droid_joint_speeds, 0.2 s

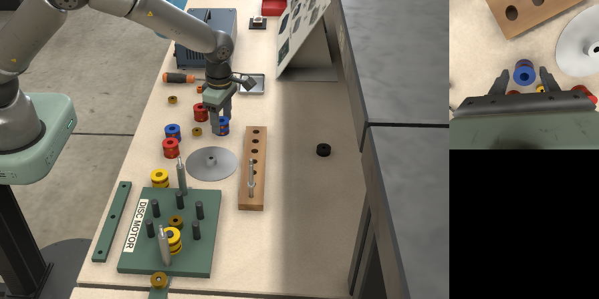R joints 13 42 31 95 -27 51 48, 588 84 32, 0 0 -100, -34 -94 0, 60. Torso joints 525. Camera 726 -932 782, -10 76 -64, 99 10 -4

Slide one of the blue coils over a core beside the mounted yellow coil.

[0.00, 0.00, 0.00, 0.00, 0.00, 0.00, 0.00, 0.82, 0.000]
